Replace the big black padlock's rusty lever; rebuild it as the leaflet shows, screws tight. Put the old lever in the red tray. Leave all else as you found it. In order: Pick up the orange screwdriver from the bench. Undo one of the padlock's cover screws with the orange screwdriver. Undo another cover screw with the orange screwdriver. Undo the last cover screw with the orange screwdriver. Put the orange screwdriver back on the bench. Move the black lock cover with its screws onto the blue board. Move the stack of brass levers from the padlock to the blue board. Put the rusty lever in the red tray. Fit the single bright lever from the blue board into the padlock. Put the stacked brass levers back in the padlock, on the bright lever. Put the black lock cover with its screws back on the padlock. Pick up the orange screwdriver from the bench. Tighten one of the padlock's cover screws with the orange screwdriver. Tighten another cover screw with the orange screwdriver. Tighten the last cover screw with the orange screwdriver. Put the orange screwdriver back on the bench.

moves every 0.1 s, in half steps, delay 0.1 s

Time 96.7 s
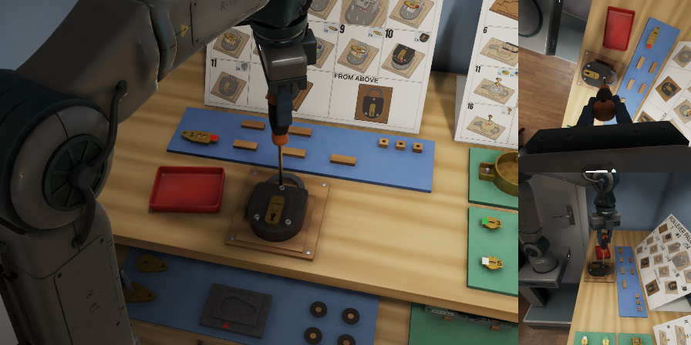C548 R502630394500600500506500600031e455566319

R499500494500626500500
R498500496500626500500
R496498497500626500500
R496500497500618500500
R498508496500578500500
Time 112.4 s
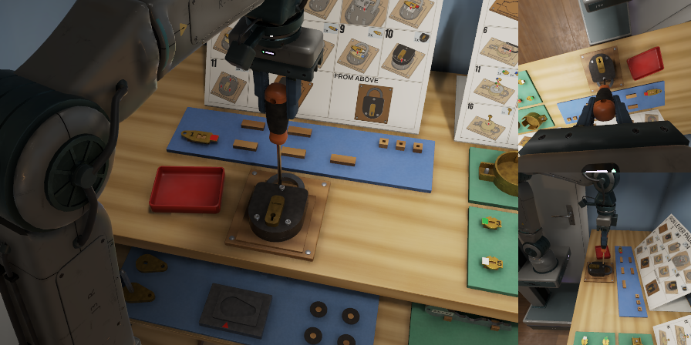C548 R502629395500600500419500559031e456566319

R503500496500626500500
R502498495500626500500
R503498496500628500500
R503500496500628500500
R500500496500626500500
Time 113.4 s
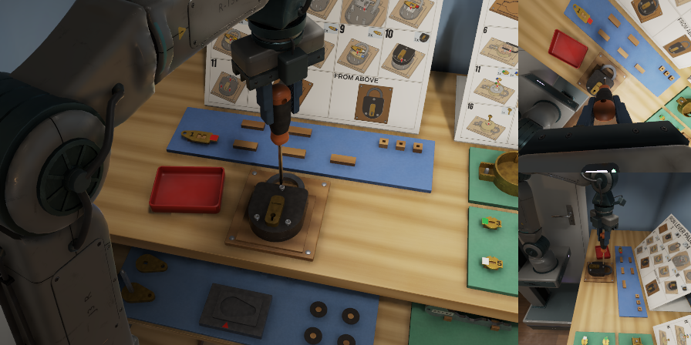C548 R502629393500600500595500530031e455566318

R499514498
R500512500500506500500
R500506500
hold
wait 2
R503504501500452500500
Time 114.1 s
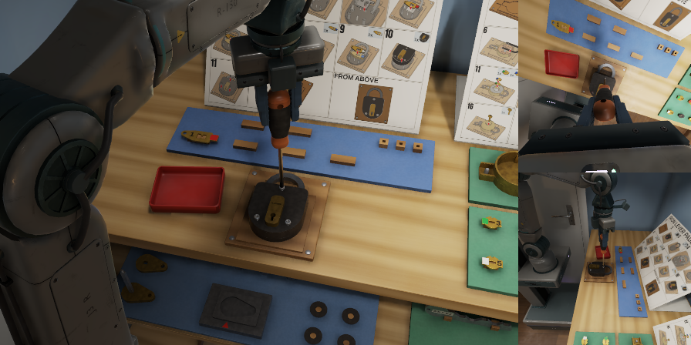C548 R501631393500600500599500516031e455566317

R504504503500406500500
R504504503500382500500
R502504504500380500500
R502504504500378500500
R501504506498378501500
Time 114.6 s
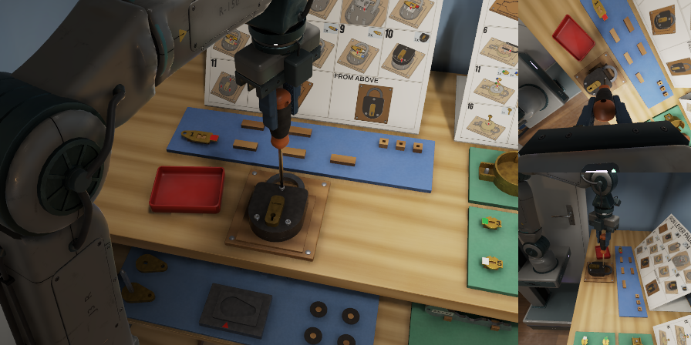C548 R502631393500600500555499583031e455566318

R501504506498378501500
R498504505499380503500
R497504504501380502500
R496504504501378502500
R496504504499378503500
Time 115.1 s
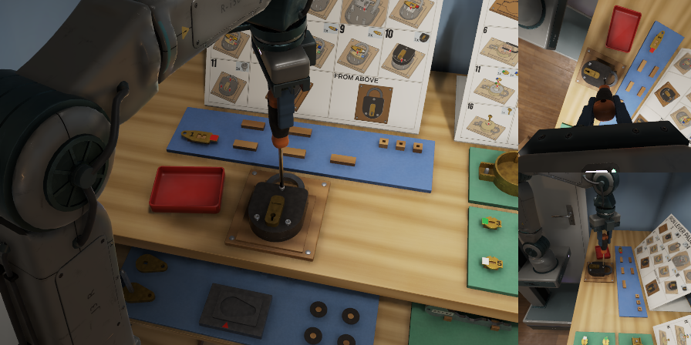C548 R502631394501600500456500590031e456566319

R495504503499378503500
R495504503499378503500
R494504501499378503500
R494504501499380503500
R495504498499380503500
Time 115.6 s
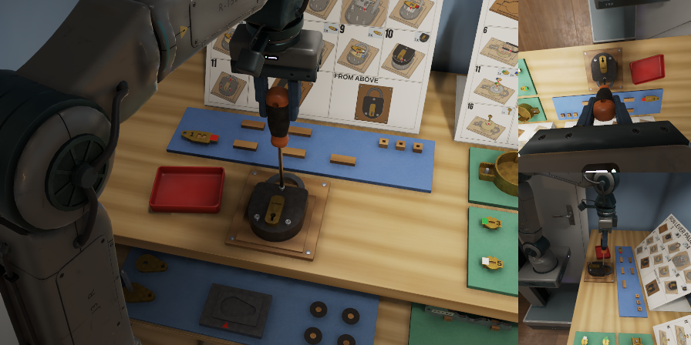C548 R501631395500600500400500506031e456566319

R494504496498378501500
R494504496498378501500
R496504496498380501500
R497504495498388501500
R498504496498426501500
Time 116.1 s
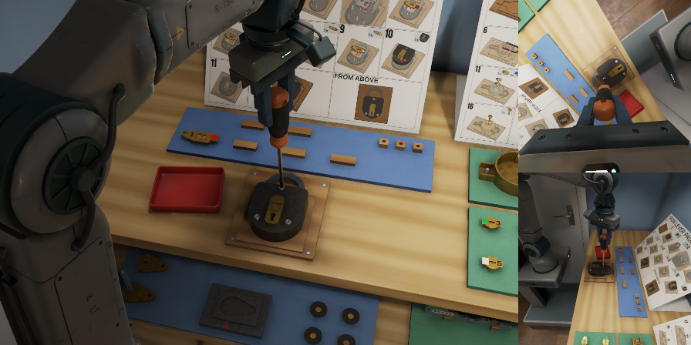C548 R500631394501600501444501417031e455566317

R499504498498468501500
hold
hold
R502482499
R506464499499504503500
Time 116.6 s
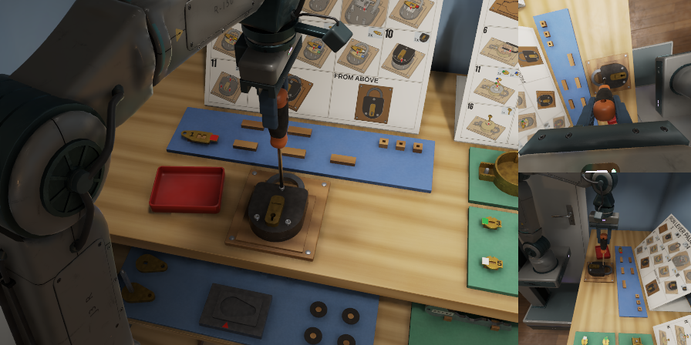C548 R500631394501600501464501407031e455566317

R533464495501534506500
R562482494504568507500
R582496490506590508500
R582500485508596507500
R578502481510598506500
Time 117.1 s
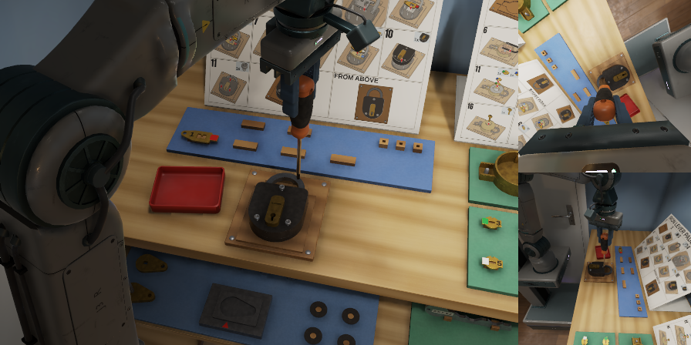C548 R513625392496600504425500434031e460567321

R575502480511598504500
R567502482513598503500
R563502482512598501500
R557504485511598499500
R555504488512598496500
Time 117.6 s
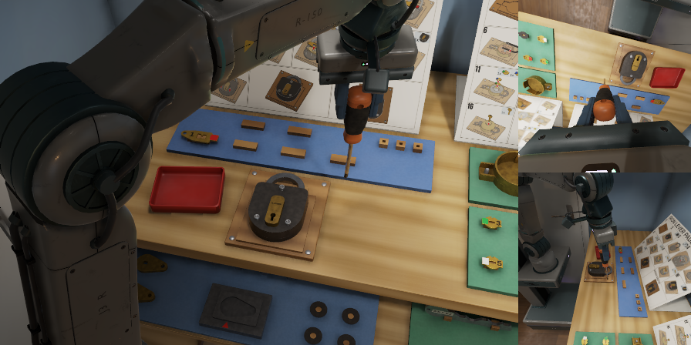C548 R531626387502599516401500514031e462567321

R548506494510600493500
R546510497509596491500
R542524499512574487500
R543538492516548483500
R542556481519522479500
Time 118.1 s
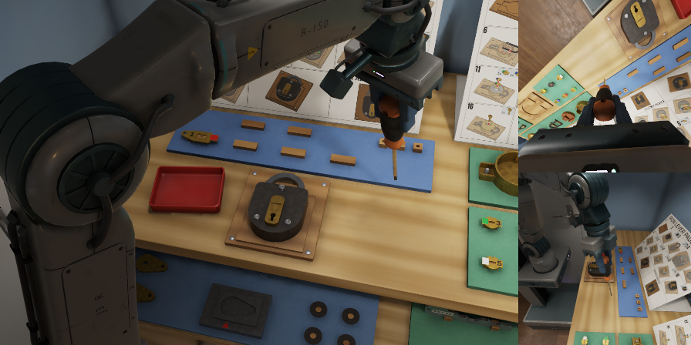C548 R543630386522596517438501579031e461567320

R540568477519508475500
R536570478515500477500
R523560479512500480500
R499552476508500489500
R472546471
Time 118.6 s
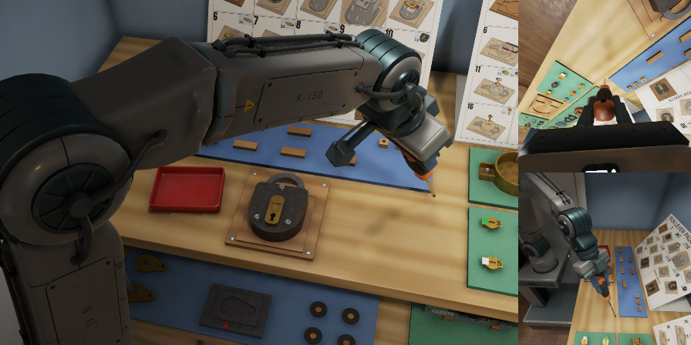C548 R551646381541587528444500583031e459566315

R453550465
R449564465
R452572468
R457576472
R463582476
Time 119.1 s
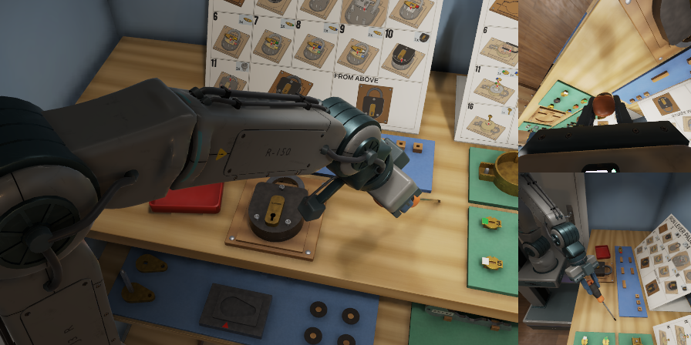C548 R541659373542586529444499583031e455565309

R470580481
R480568488
R487552493
R494538496
R496530497
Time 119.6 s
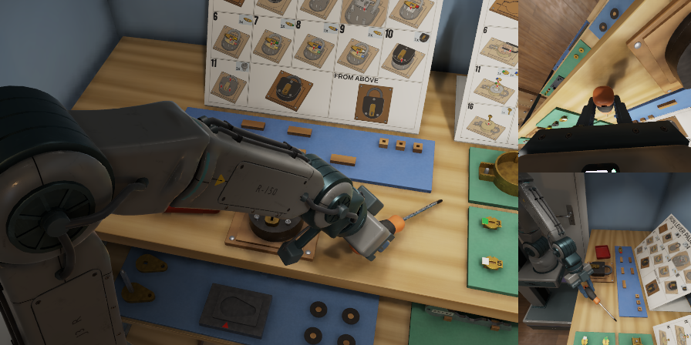C548 R535675369542586529444500583032e458566314

hold
R499508498
hold
hold
R500502500496500502525
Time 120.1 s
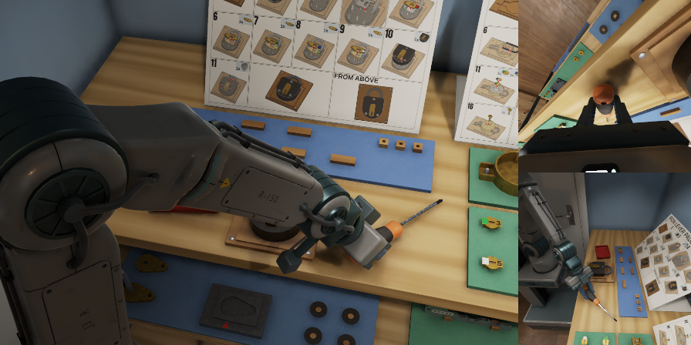C548 R535678369542586529444500583031e459566315

hold
hold
hold
hold
hold
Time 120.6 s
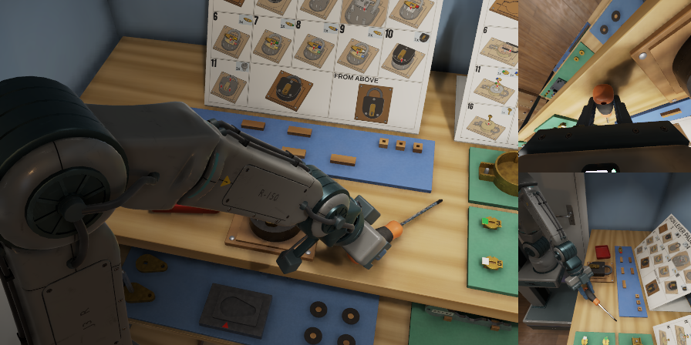C548 R535678369542586528444500583043e459566315

hold
hold
R498494501
R500470500
R500442500
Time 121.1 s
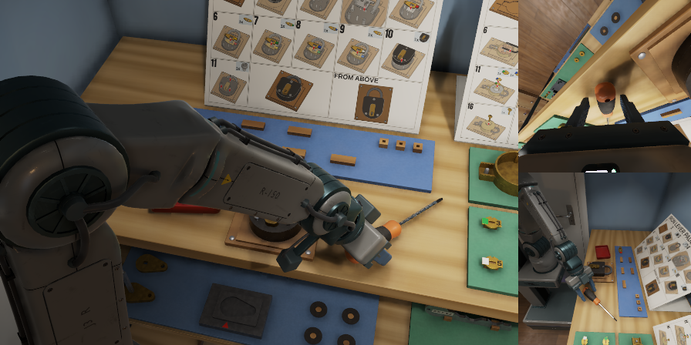C548 R535676369541587528444501583056e458566314

R498426501
R490430503499498503500
R468454516492484511500
R445482528485466519500
R427500537480456523500
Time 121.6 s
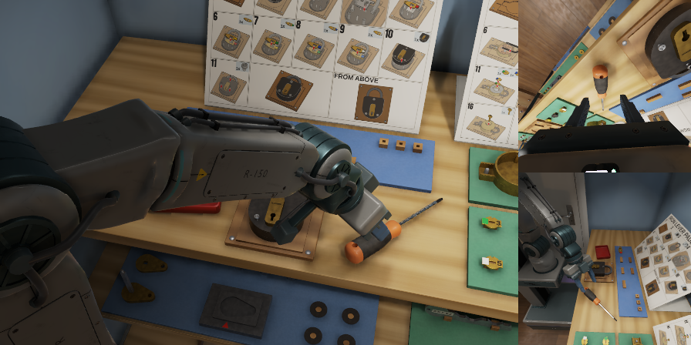C548 R529663372533591527435501576056e453565306

R422502537476454523540
R422502537475456522540
R422504537472456521540
R423502534471456517521
R427502532471456514500
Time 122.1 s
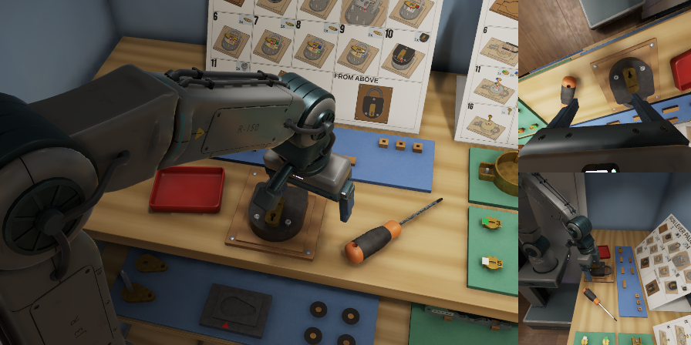C548 R509663381507599513411500545110e455565313

R440508528476462510500
R454516521481472507500
R474512511488484504500
hold
hold
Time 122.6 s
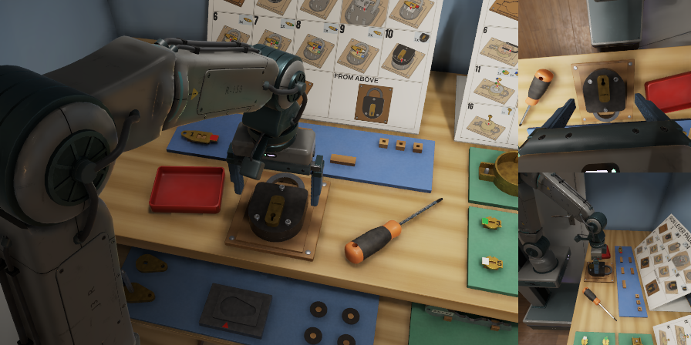C548 R499666386500600499403500525110e456566320

R502500499
hold
hold
R502516499501502502500
R503532501
R501538502
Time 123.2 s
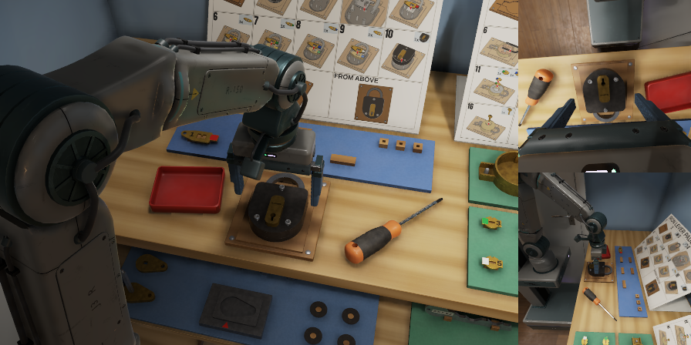C548 R499668386500600500403500526110e456566322

R500534500
R500530500
R500528500
R500518500
R500508500
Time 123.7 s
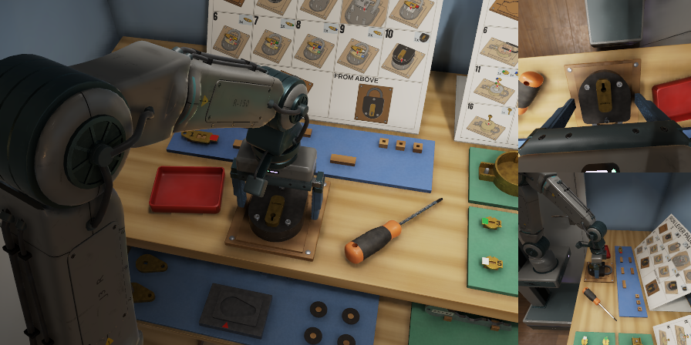C548 R499676386499600500403499526110e458567326

hold
hold
R500498500500500500460
R500498500500500500460
R500500500500500500460
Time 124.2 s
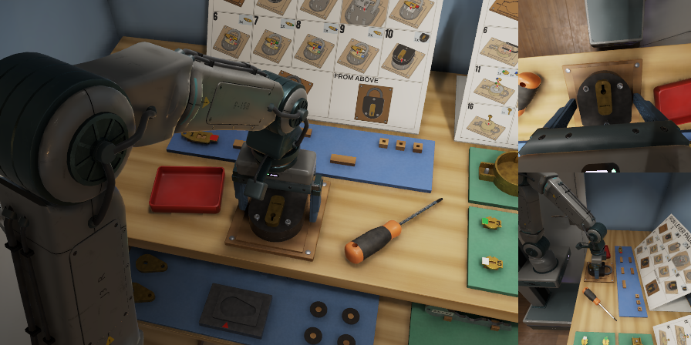C548 R499676386499600500403500526088e458567326

R500500500500500500490
R500500500500500500490
R500500500500500500490
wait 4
R500496500
R500492500
hold
hold
hold
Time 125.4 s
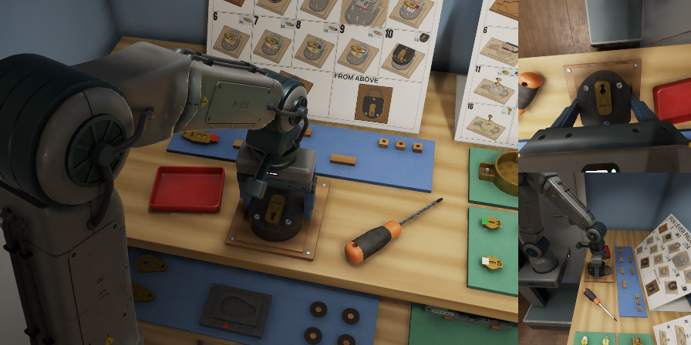C548 R499675386499600500403500526088e458567325

R500484500
R500470500
R500460500
R504456500
R529458512
R556468526
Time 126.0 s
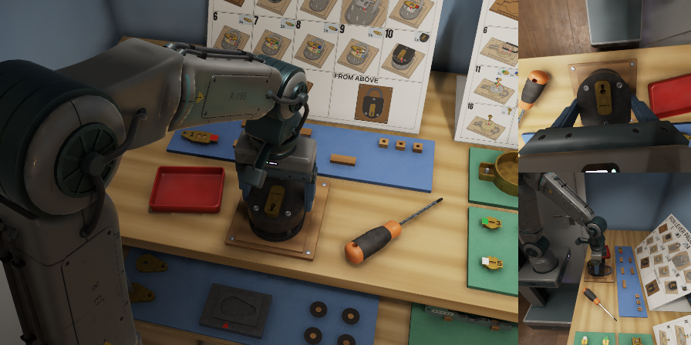C548 R500667386500600500403500526088e457567322

R588484541500502500500
R608492551
R619498554
R620500556
R619498554
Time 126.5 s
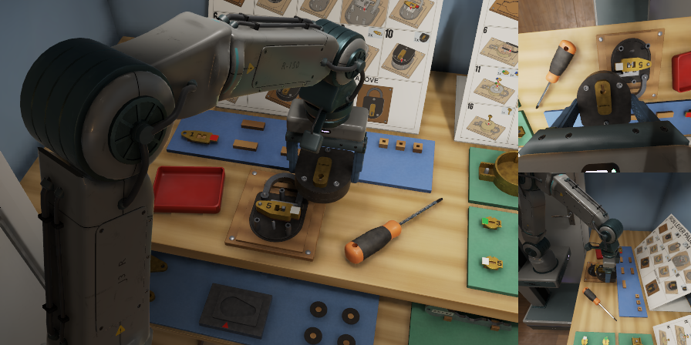C548 R525665397499600500404499526088e470574340

R616500553
R605516548
R584536538502502499500
R547552523e536544540
R518558509
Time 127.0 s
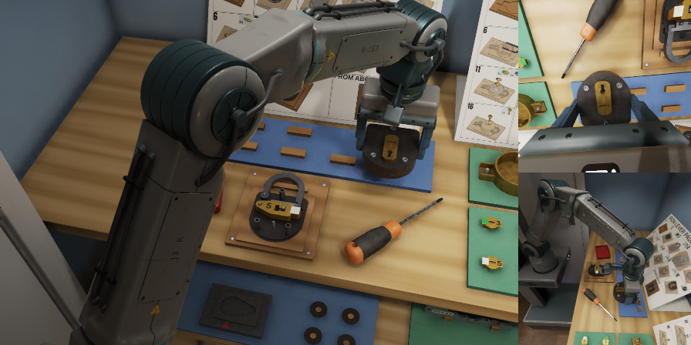C548 R550670409499600500404499527088e486588355

R499538503
R497514499
hold
hold
hold
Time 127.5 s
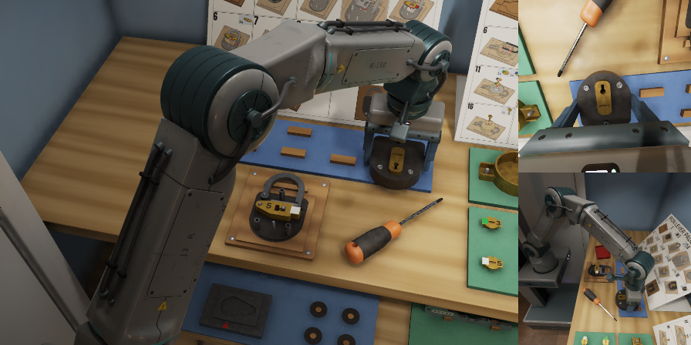C548 R551677410500600501404500527088e486590357

R499502498
R500506500
R500508500
R500508500
R500498500
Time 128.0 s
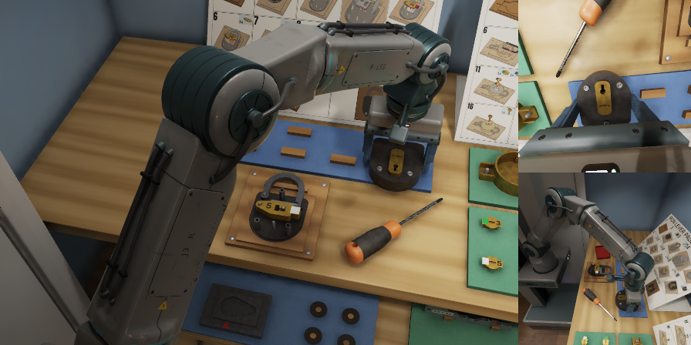C548 R551678410500600500404500527088e486590357

hold
hold
hold
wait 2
R499500498500500500518
hold
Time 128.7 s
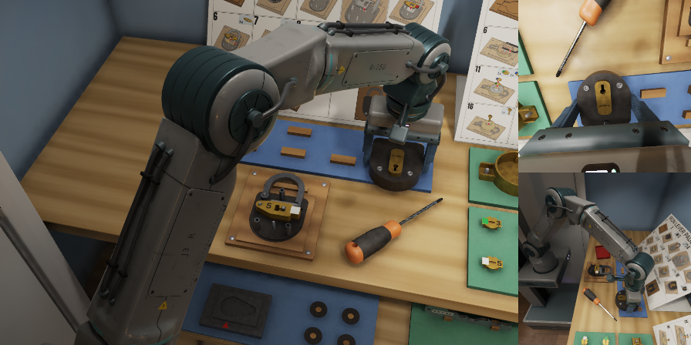C548 R551678410500600500404500527093e486590357

R499498498
R500478500
R497448499
R476436488
R444446472
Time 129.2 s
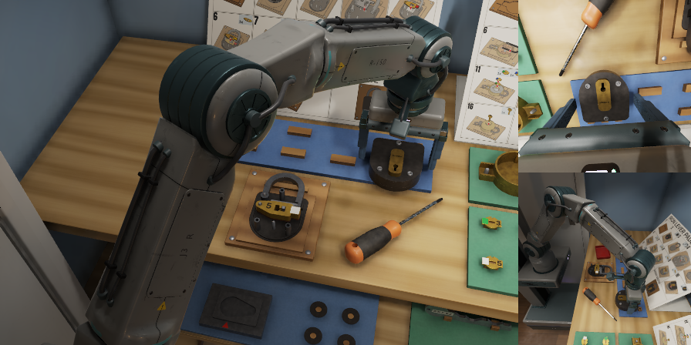C548 R551671409500600500404500527106e484587354

R410470458
R389488449500498500478
R380502444
R379504442
R379504442
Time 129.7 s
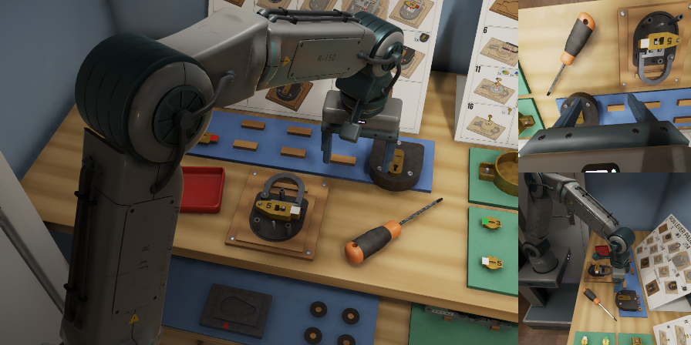C548 R526666398500600501404500526084e466572337

R380504444
R397510451
R424516465498498501500
R456514480
R480506492
